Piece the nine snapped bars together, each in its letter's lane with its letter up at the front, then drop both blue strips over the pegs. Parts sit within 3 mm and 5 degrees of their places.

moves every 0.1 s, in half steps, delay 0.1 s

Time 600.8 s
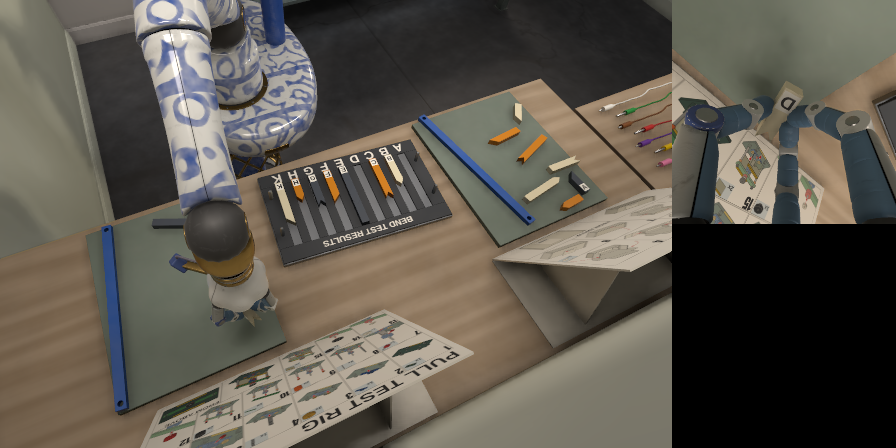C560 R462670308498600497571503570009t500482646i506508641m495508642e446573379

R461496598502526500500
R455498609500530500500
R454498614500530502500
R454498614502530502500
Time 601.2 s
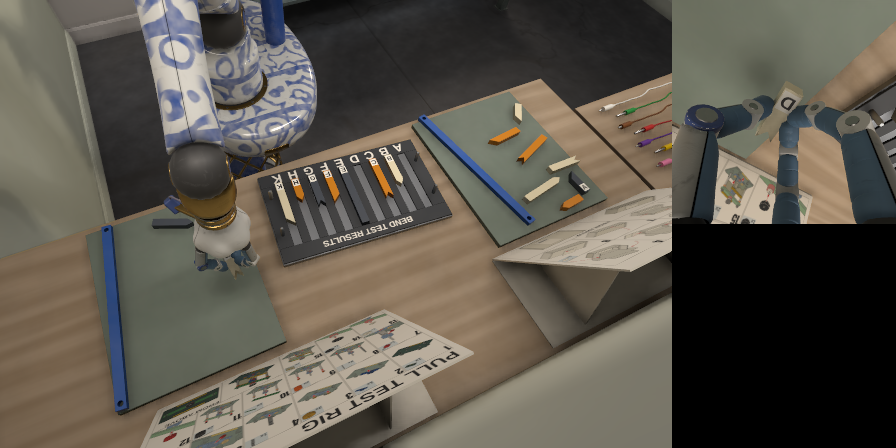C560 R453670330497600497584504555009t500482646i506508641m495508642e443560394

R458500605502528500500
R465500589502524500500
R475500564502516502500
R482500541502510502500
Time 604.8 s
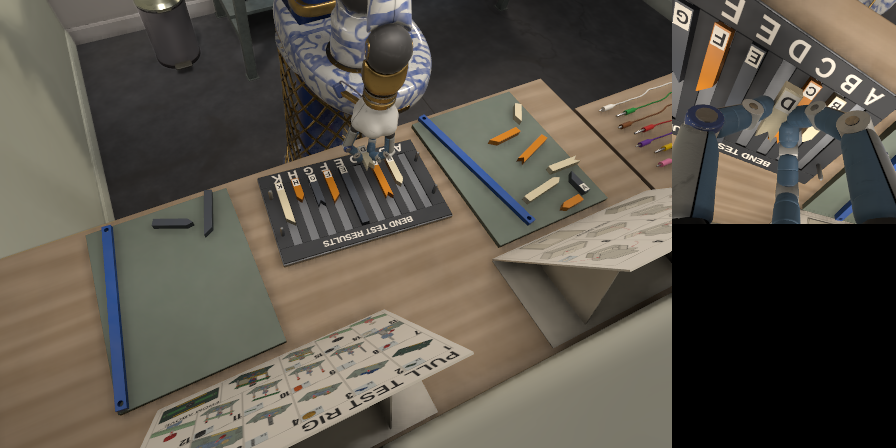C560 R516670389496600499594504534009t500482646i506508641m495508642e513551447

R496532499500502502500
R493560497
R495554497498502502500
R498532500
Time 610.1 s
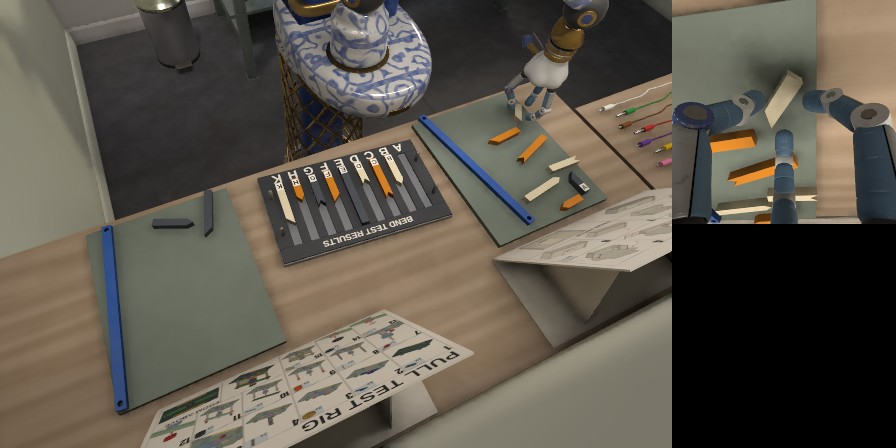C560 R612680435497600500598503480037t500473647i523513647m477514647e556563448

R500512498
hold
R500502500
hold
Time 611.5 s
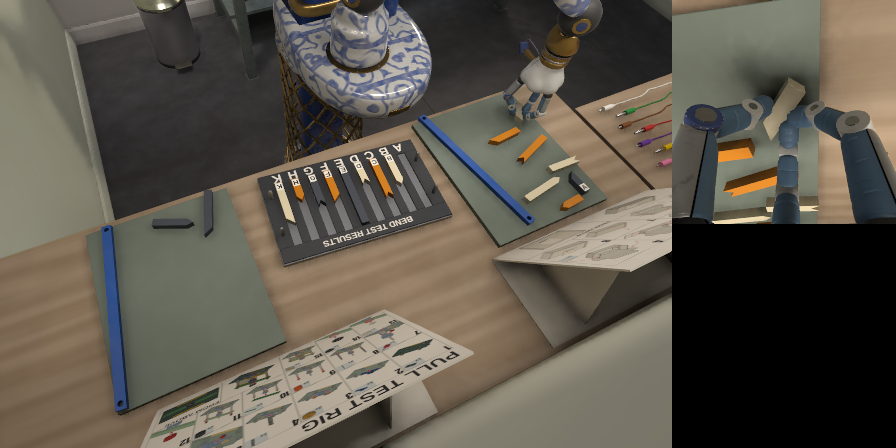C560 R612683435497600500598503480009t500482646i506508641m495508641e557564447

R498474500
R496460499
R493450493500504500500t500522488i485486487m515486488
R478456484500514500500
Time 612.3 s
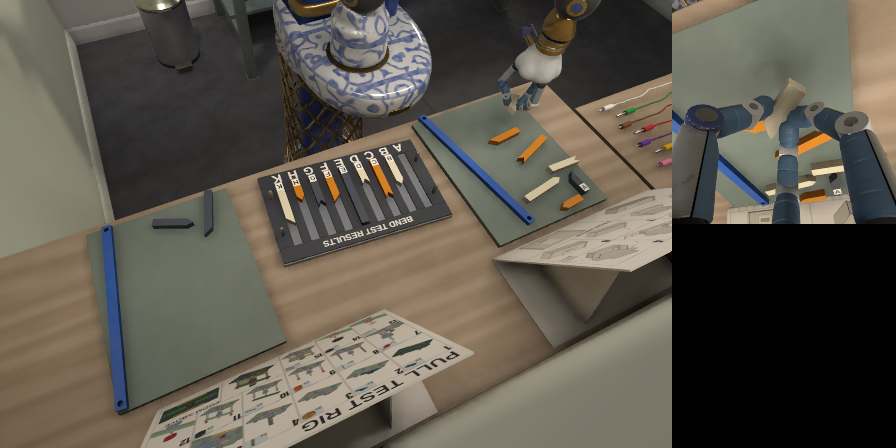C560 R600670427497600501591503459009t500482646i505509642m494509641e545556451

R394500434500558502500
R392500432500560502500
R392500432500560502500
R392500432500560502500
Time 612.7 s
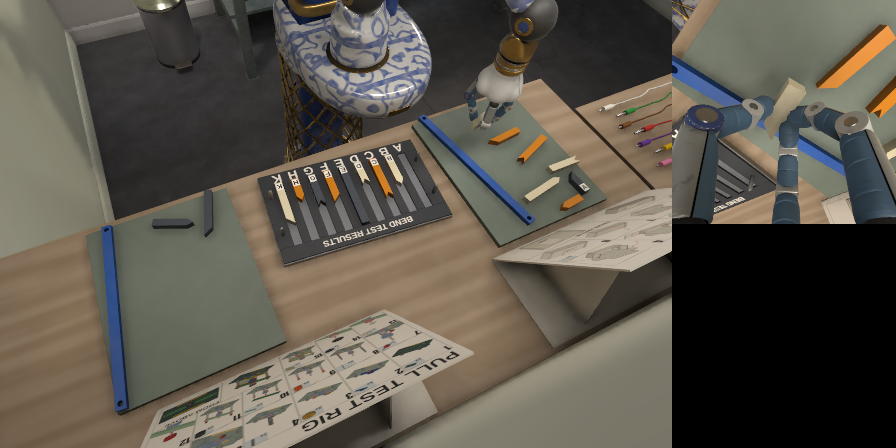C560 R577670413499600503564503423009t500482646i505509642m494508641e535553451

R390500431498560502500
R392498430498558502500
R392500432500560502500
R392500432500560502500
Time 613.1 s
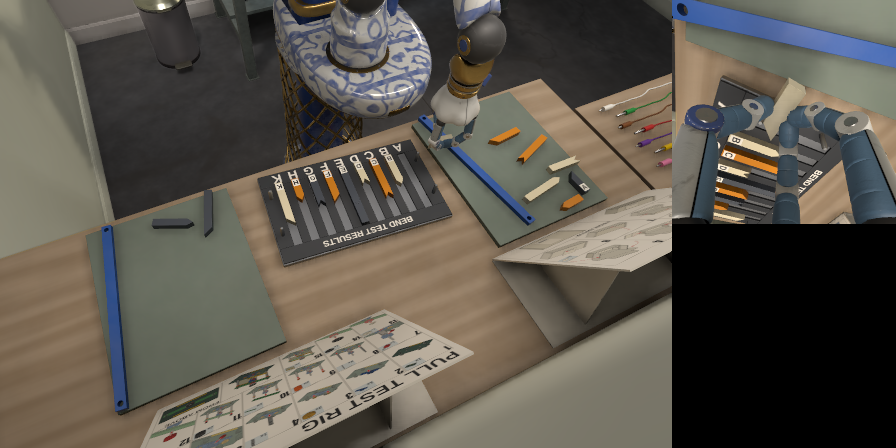C560 R553670397500600504523504403009t500482646i505509642m494508641e527552449

R392500430498560502500
R392500430498560502500
R392500430500558502500
R392500430500558502500
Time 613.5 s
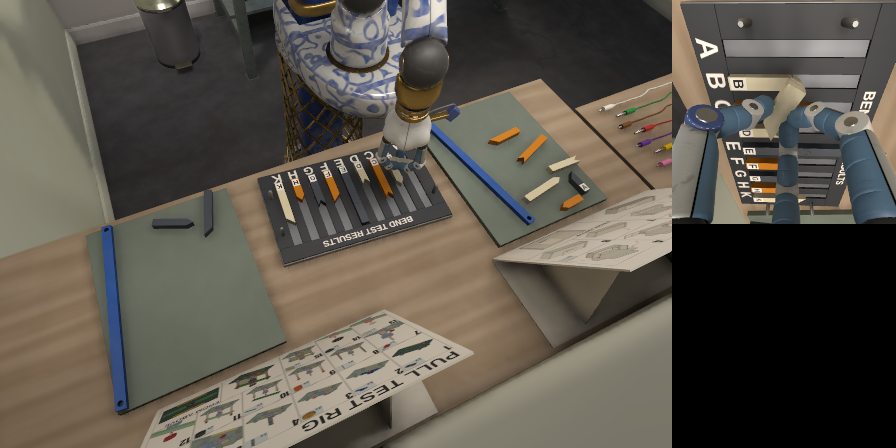C560 R529670382501600504476504403009t500482646i505509642m494508641e523553442

R392500432498560502500
R392500432498560502500
R392500432498560500500
R392502432498558500500
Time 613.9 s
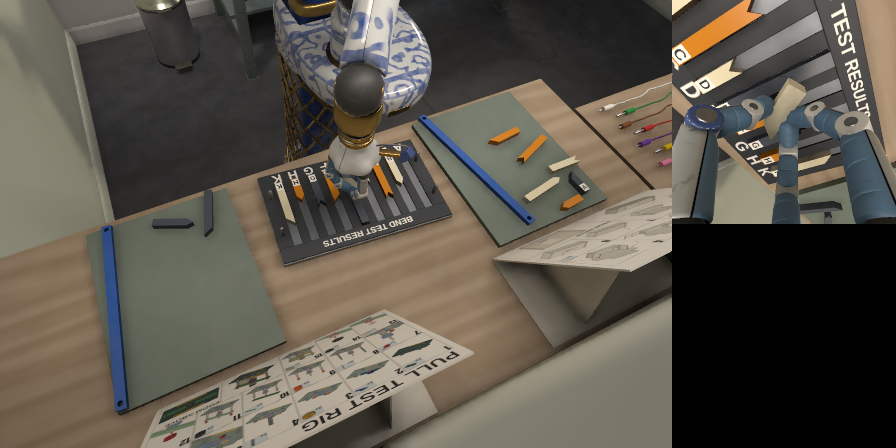C560 R505670367503600504435505424009t500482646i505509642m494508641e519559430

R395504436498556502500
R411512443498550502500
R429516453498540500500
R450516467498528500500
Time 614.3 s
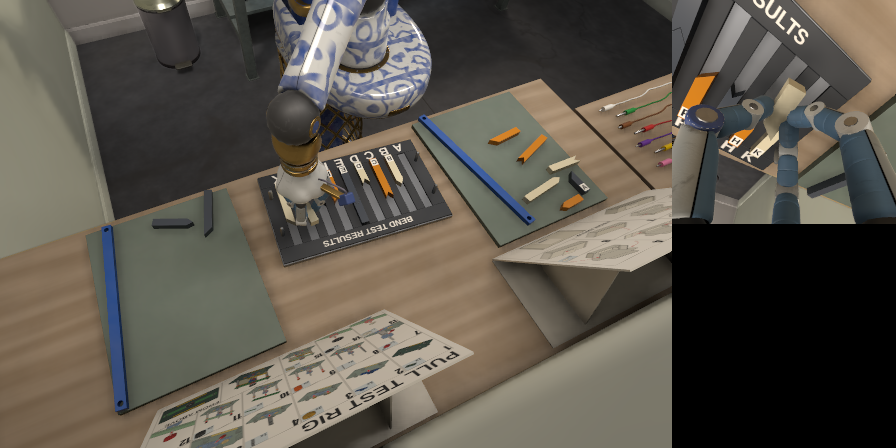C560 R483672353504600502410504456009t500482646i505509642m494508641e512568417

R471514479498516500500
R488506492
R498502498
R500498500498500502500
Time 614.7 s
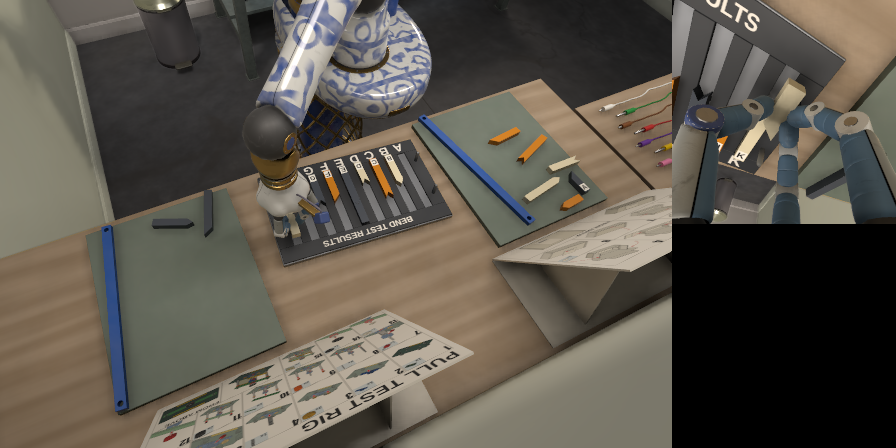C560 R478674350504600501406504466009t500482646i505509642m494508642e509573412

hold
R502500500500500500500
R502502500
R502514502500500498500
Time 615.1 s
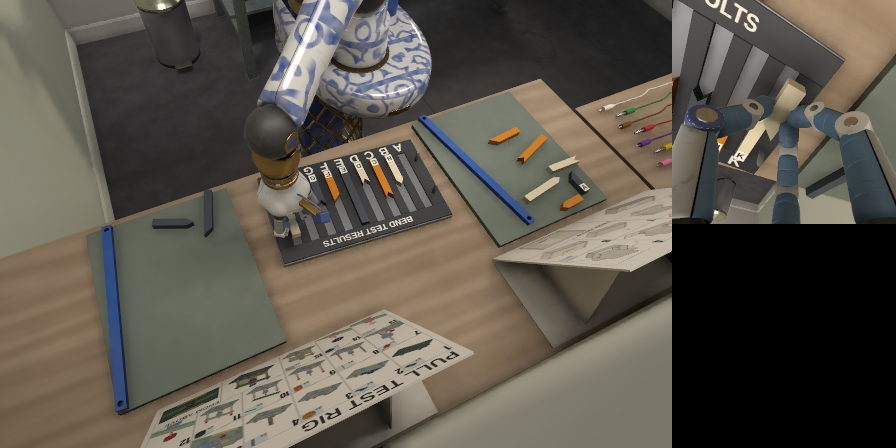C560 R478674349504600501406504466009t500482646i505509642m494508642e509573412

R503528504499500496500
R500530502
R500526502
R498518502
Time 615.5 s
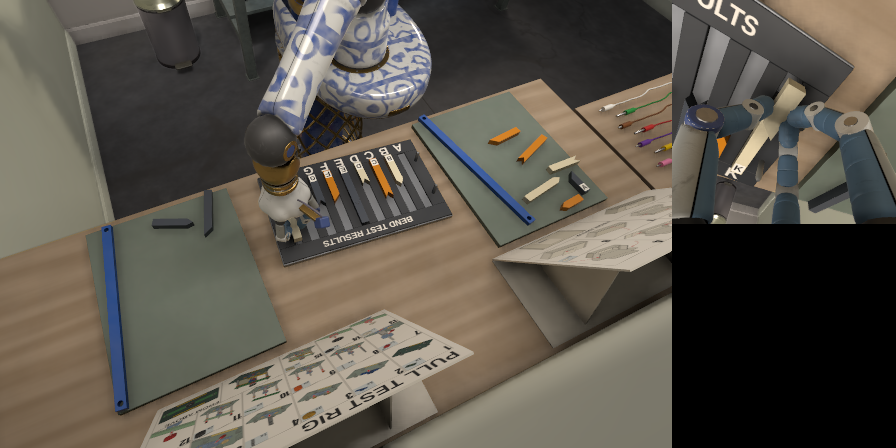C560 R478679350505600501406505466009t500482646i505509642m494508642e508575410

R498512502
R498508502
R500508500
hold
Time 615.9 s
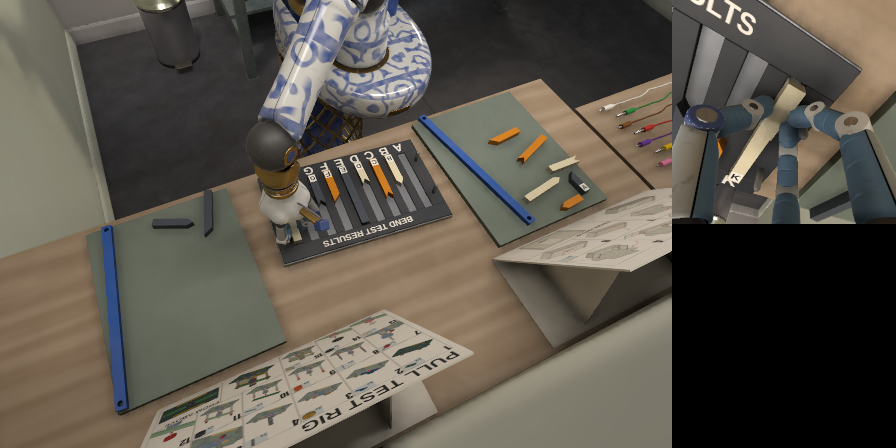C560 R478682350505600501406505466009t500482646i505509642m494508642e508576409

hold
R500502500t500517491i488489490m512490491
R500500500t500506497i496496497m504496497
Rt500499500i501500500m499500500
Rt500499500i501501500m499501500
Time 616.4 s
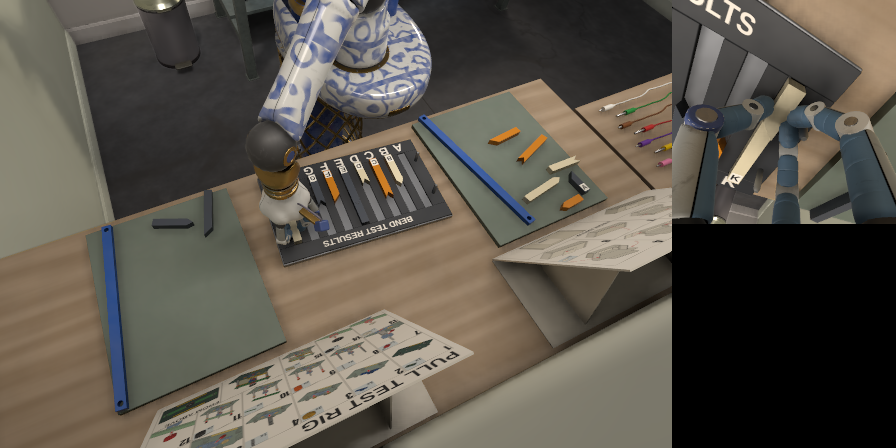C560 R478682350505600501406505466010t500482646i505509642m494509642e508576409

Rt500498500i501501500m498501500
Rt500498500i502501500
Rt500494500i509503501m492503501
R498500500t500492500i514504503m487503503
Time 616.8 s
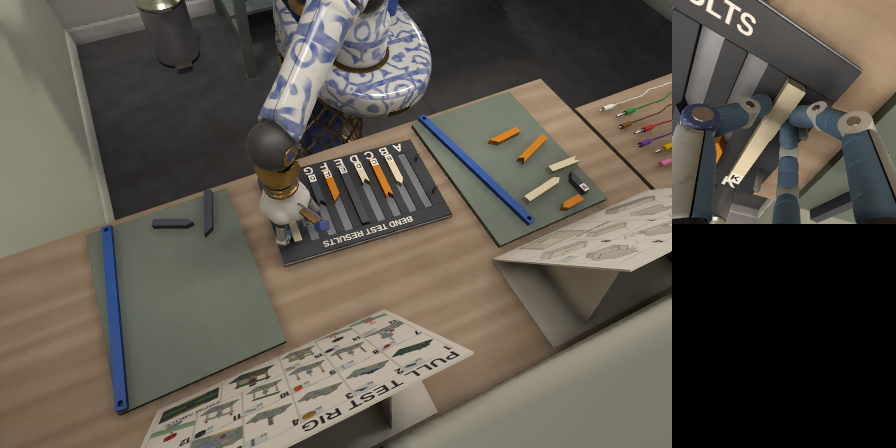C560 R478682350505600501406505466014t500480646i507510642m493510642e508576409

Rt500492501i515504504m488503504
Ri510502503m491502503
R500492500t500499500i506501502m495501502
R500482500t500502500i505501502m495501502
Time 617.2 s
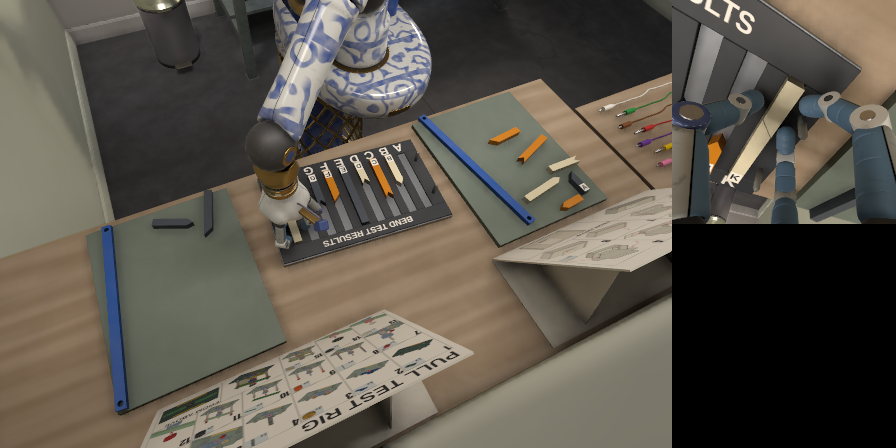C560 R478682350505600501406505466034t500471647i520513645m482513645e508576409

R500468498500498500500i502500501
R496454499500496500500
R482454500500490500500
R462462502500478500500
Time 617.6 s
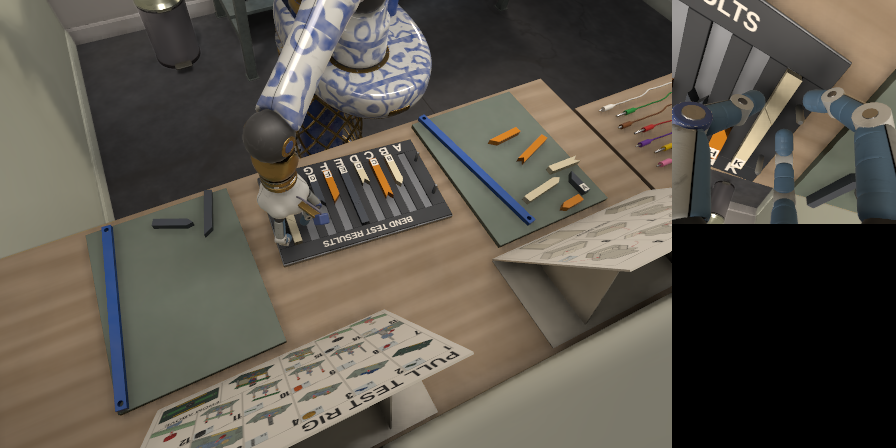C560 R477675350505600501407505464038t500473646i524514647m477513647e508573412

R435476503500462500500
R407490503500444500500
R388498503500432502500
R376500503500428502500
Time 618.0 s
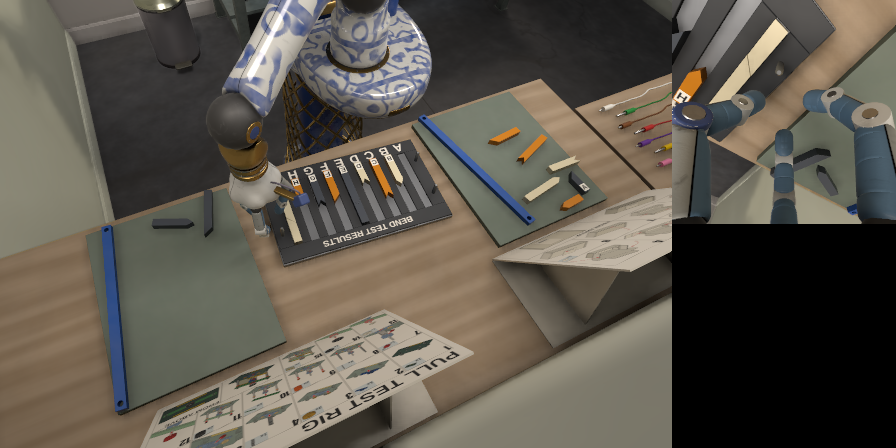C560 R463670351505600502421505439038t500473646i524513647m477513647e500574412

R374502504500424502500
R374504504498424502500
R382510504498430502500
R401518504498440500500
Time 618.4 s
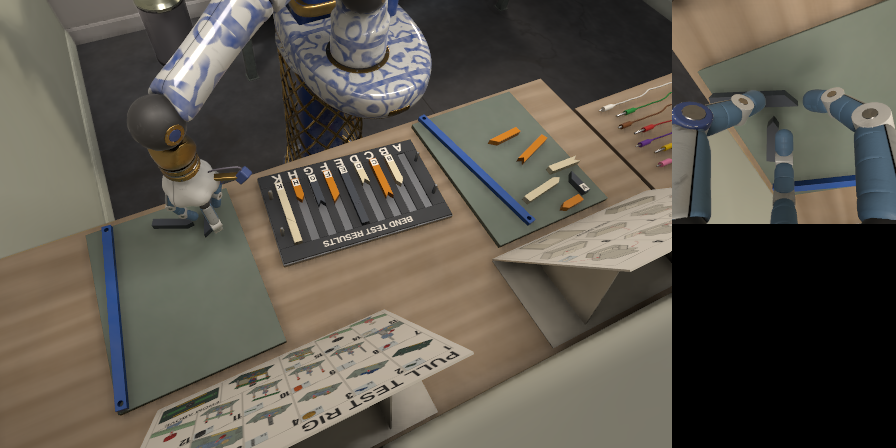C560 R435670351502600504466504406038t500473646i524513647m477514647e482584410

R427522503498454500500
R453520501498472502500
R476512501498486502500
R492506500
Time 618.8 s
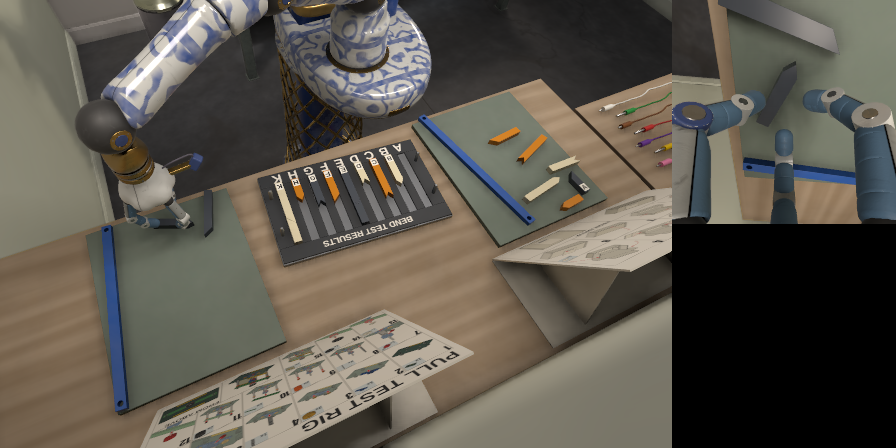C560 R418674352500600504501504400038t500473646i524513647m477514647e470595410

hold
hold
hold
R500512502500498500500
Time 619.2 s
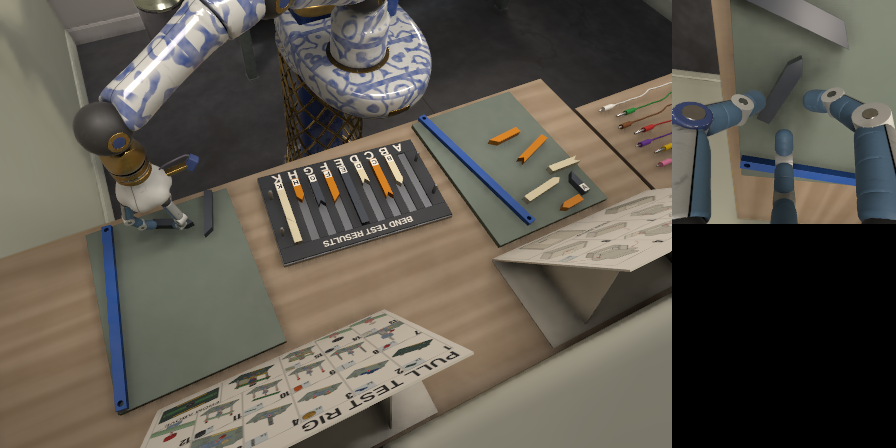C560 R417675352500600503503503400038t500473646i524513647m477514647e469596410

R500526502
R500532500
R500530500
R500522502
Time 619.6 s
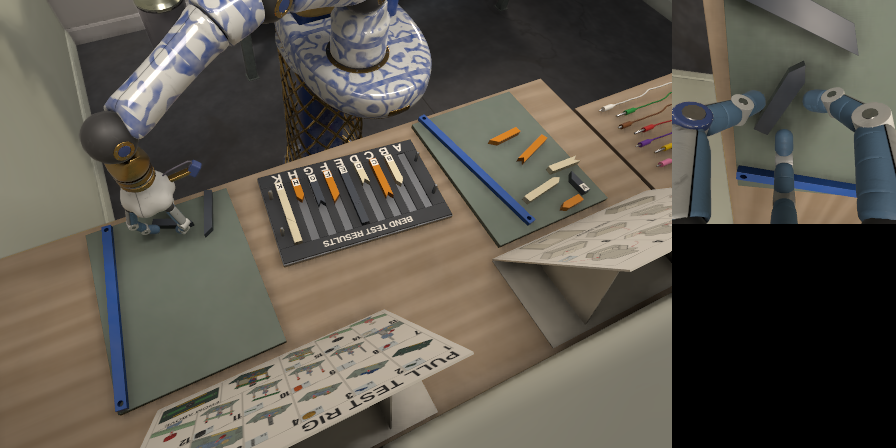C560 R417680352500600503504503400038t500473646i524513647m477514647e469597409

R502512502
R502504500
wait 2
R500500500t500505500i495498500m505498500
R500498500t500511500i490495500m510495500
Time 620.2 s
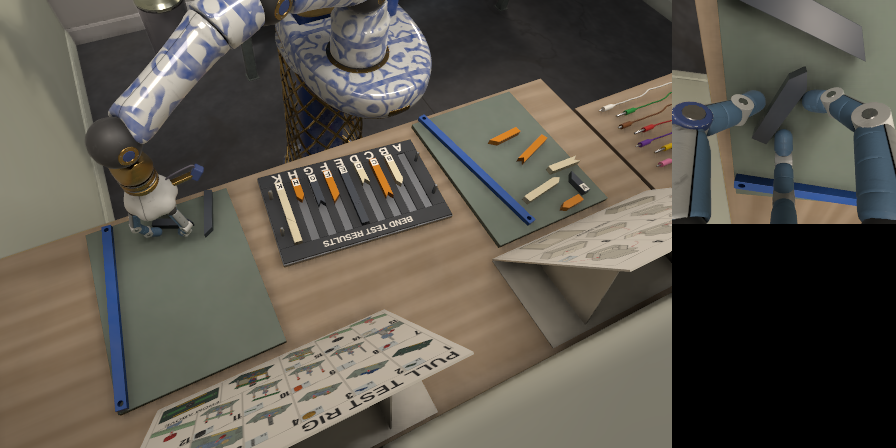C560 R417683352500600503504503400037t500473646i523513646m477513647e469598409

Rt500503499i496498499m504498499
Rt500510496i486492494m514492494
Rt500518491i478487486m522487486
Rt500523488i473484482m527484482
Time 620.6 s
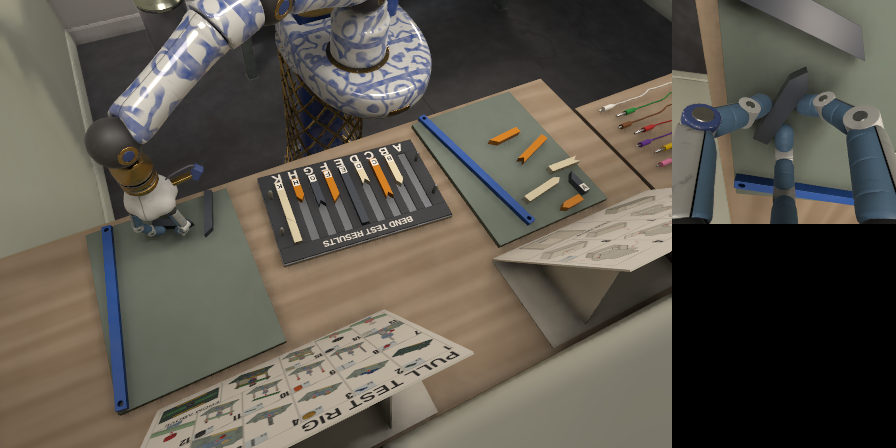C560 R417683352500600503504503400023t500480646i516510645m484510646e469598409

Ri480486485m521486485
R500496500t500522488i485486488m516486488
R500486500
R500474500
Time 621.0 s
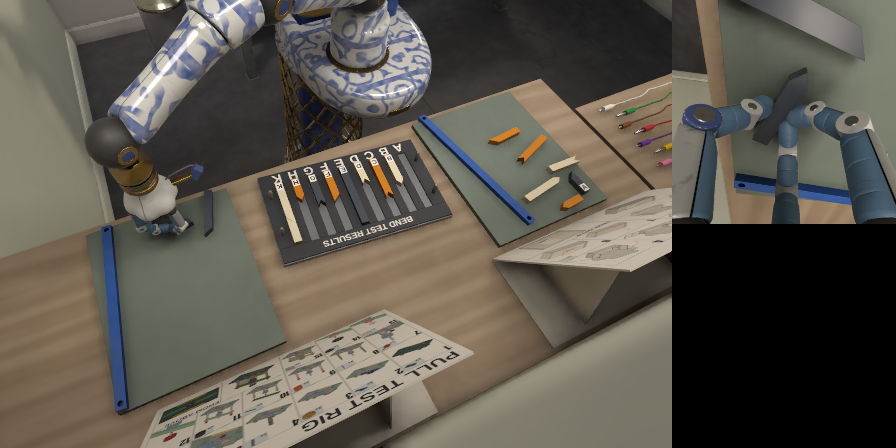C560 R417682352500600503504503400009t500482645i505508641m494508641e469598409

R502460500500498500500
R508450500500494500500
R527456503500482500500
R548468504500470500500
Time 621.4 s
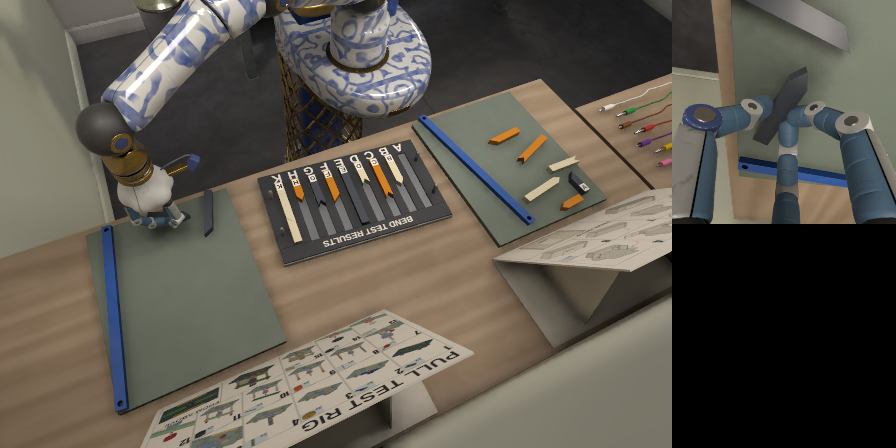C560 R418674352500600503506503400009t500482645i506508642m495508642e470594410

R571482506500452500500
R591494508502438500500
R608498508502430500500
R614498509502424500500
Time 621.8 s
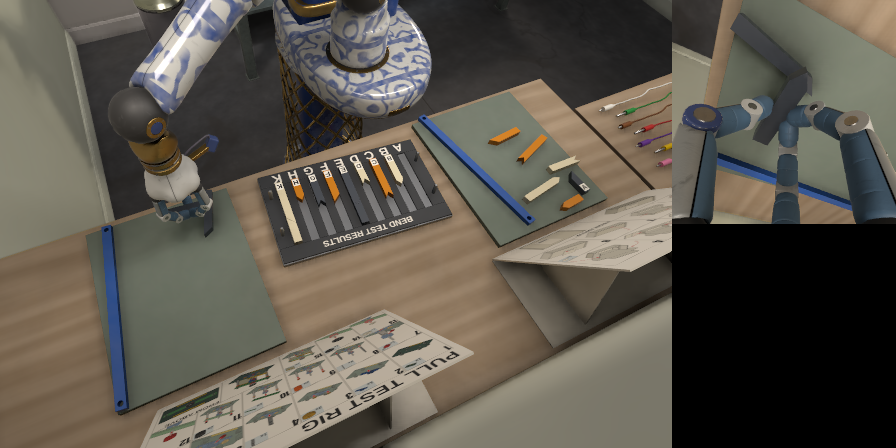C560 R433670353498600503540503408009t500482645i506508642m495508642e478581414

R615498511502422500500
R615498511500422500500
R617498511502422498500
R617498511502422498500
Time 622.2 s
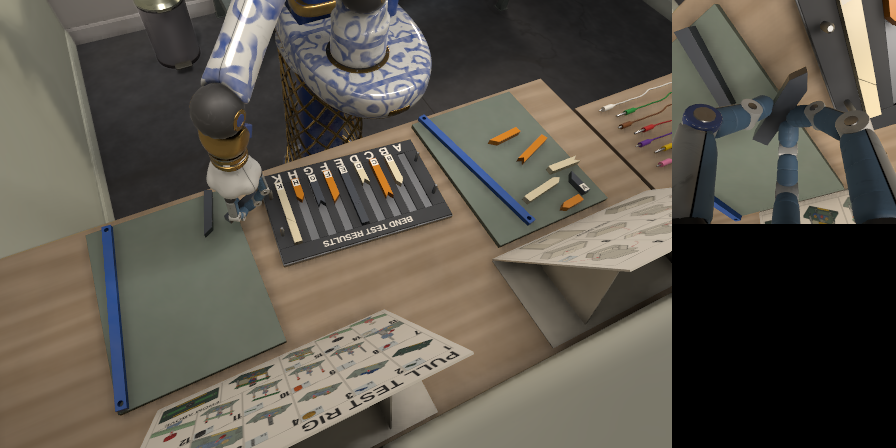C560 R458670356496600501585504447009t500482645i506508642m495508642e489569421

R614500509500424500500
R610504510500426500500
R596510509502436500500
R577514507502448500500
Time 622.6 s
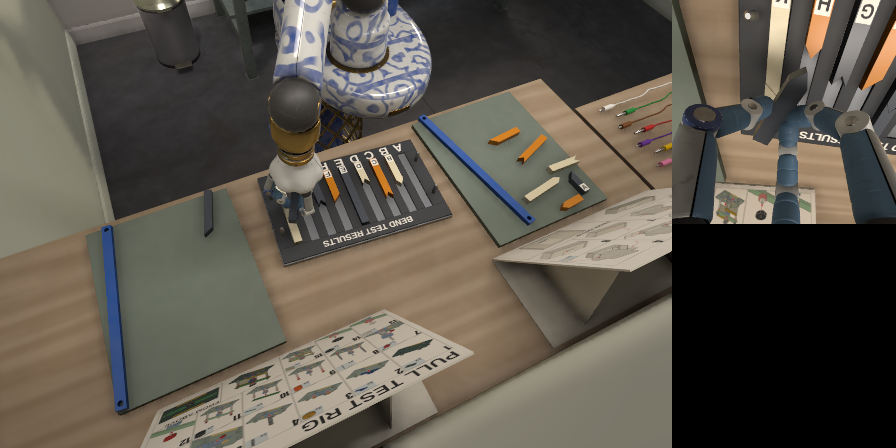C560 R484670358496600499600504504009t500482645i506508642m495508642e497563425

R554514505500464498500
R531512504500478498500
R515506501
hold
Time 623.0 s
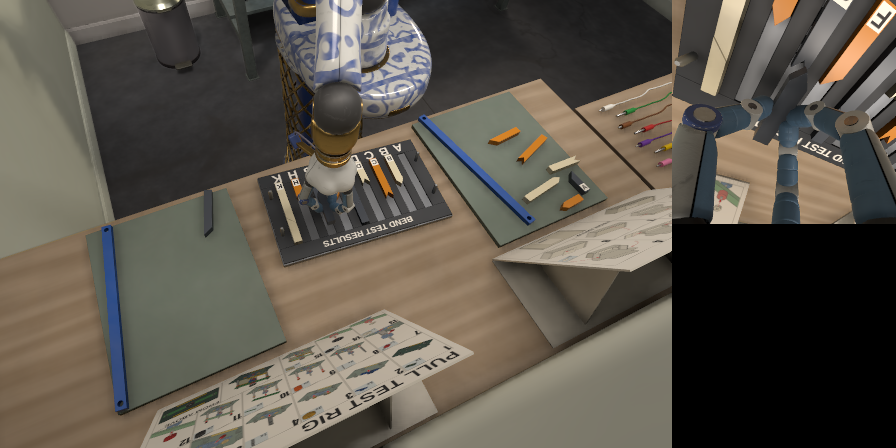C560 R496673359496600499594504533009t500482645i506508642m495508642e499563425

hold
R498500500500500500500
R498502500
R500516498500502500500
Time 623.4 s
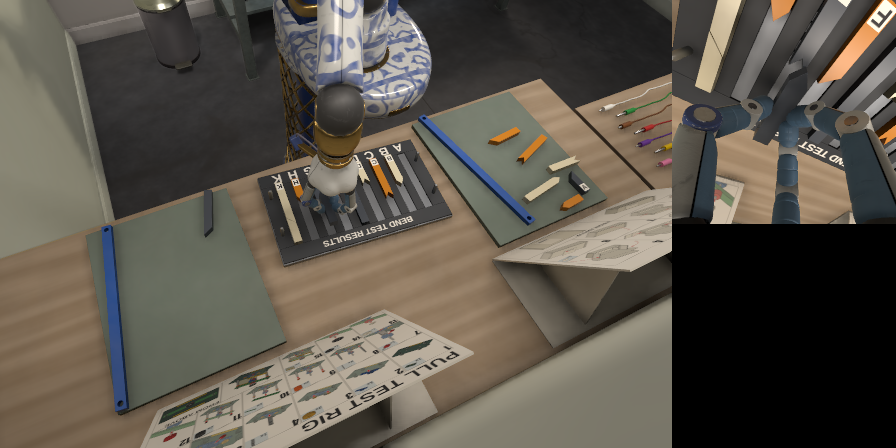C560 R497674359496600499594504534009t500482645i506508642m495508642e499563425

R499530494
R499532494498502500500
R500526500
R499518504
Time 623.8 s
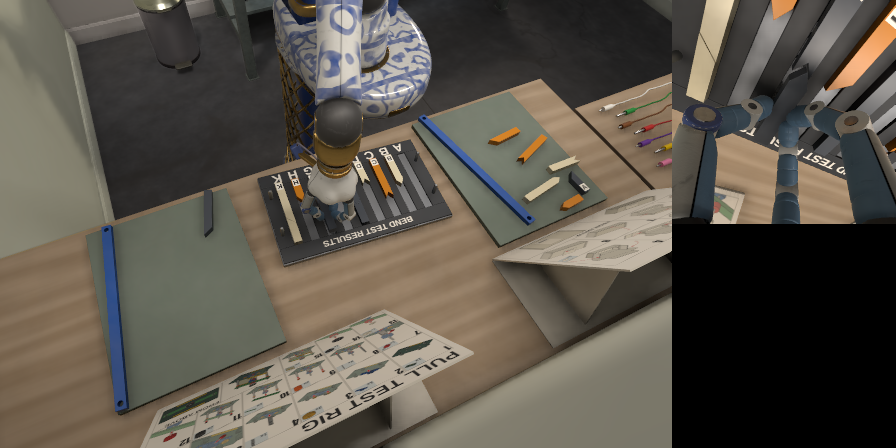C560 R497680358496600498594504533009t500482645i506508642m495508642e499565422

R499512504
R498508502
R500506502
R500504502
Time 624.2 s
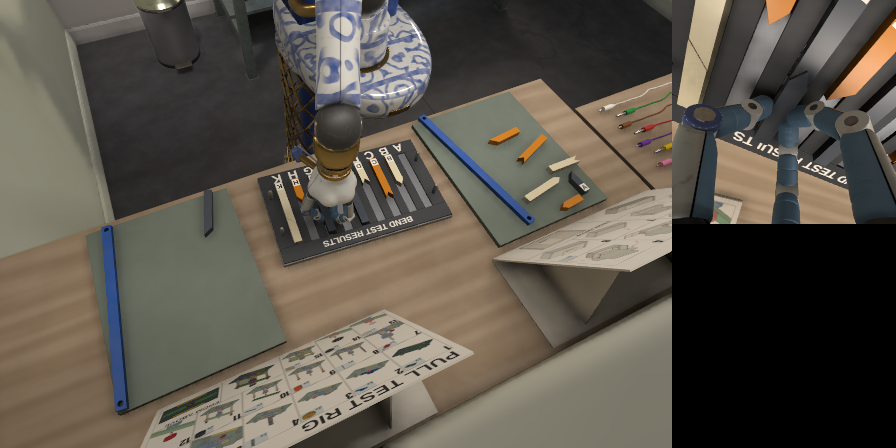C560 R496682359496600498594504533009t500482645i506508642m495508642e499566421

hold
R500502500
hold
Rt500517492i488490491m512490491
Rt500506497i496496497m504496497
R500500500t500499500i501500500m499500500
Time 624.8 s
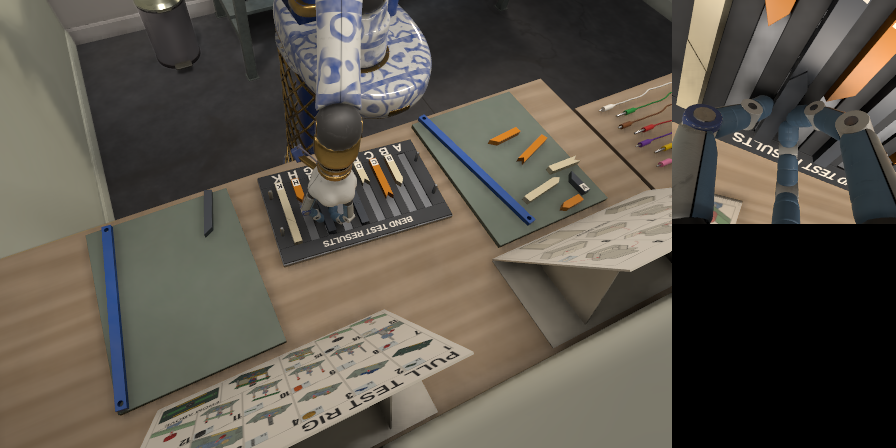C560 R496682359496600498594505533009t500482645i506508642m495508642e499566421

Rt500498500i501500500m499500500
R500500500t500498500i501501500m499501500
Rt500498500i502501500m498501500
Rt500494500i507503501m493503501
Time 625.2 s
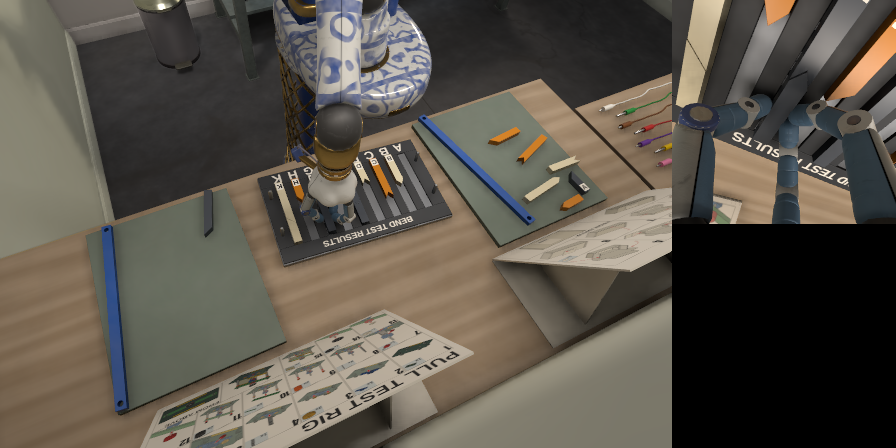C560 R496682359496600498594505533013t500479645i507509642m493509642e499566421

Rt500493501i511503503m489503503
Rt500492501i512503503m488503503
R500498500t500493501i509502503m490502503
R500488500t500495501i507502502m493502502
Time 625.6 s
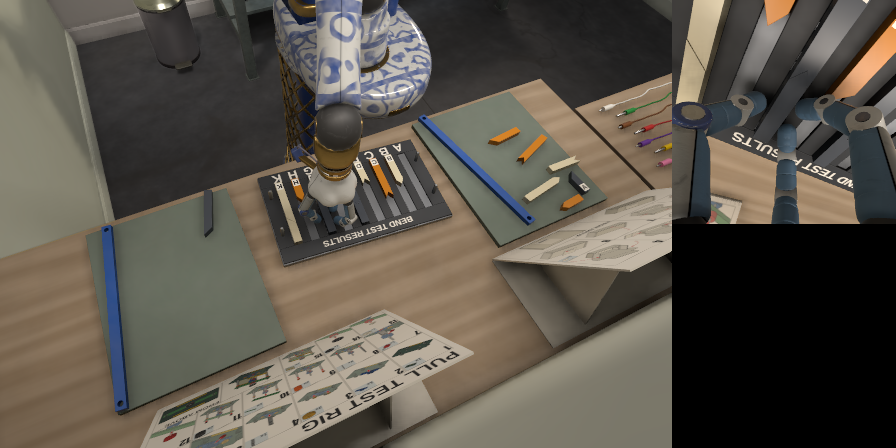C560 R496682359496600498594504533028t500473646i516512644m484512644e499566421

R500474500t500501500i506502502m494501502
R502458502t500504500i503501501m497501501
R509450502m499500500
R527458505
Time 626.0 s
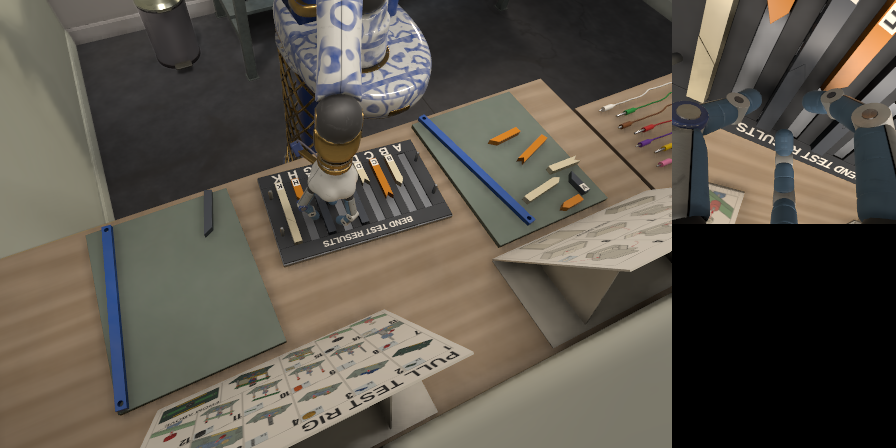C560 R497677359496600498594504533039t500471646i523514646m477513647e499564424

R548468506502498500500t500501500
R576482511502496500500
R599494516
R614500517500496500500
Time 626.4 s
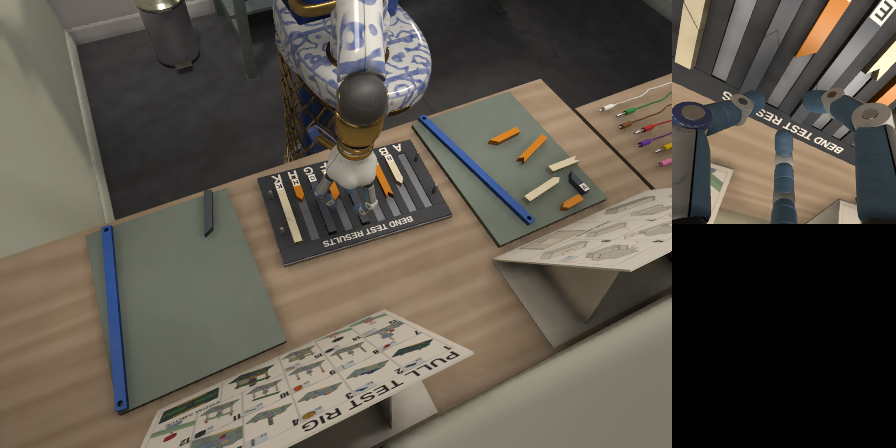C560 R507670361496600498594504534038t500473646i523514647m477513646e504560428

R618500518500496498500
R621500520500496498500
R623500522502496500500
R623500522502496500500
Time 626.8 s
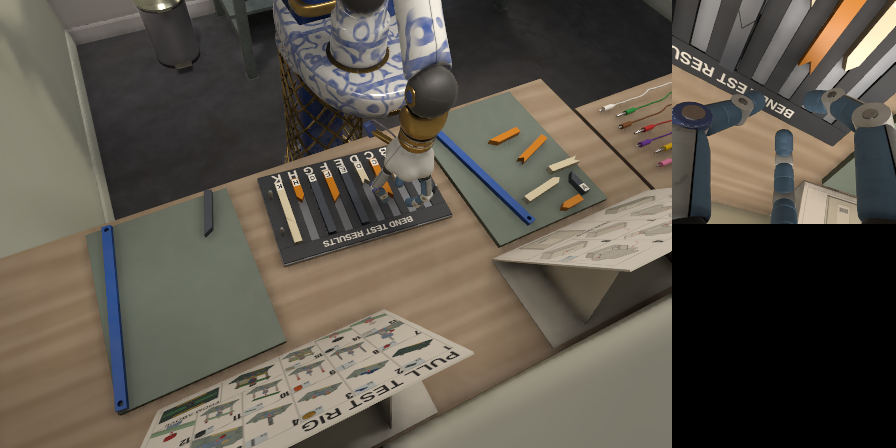C560 R533670365496600498593504537037t500473646i523514647m477513646e514559428

R623500520500494498500
R621500520
R623500520502496498500
R623500520502496498500
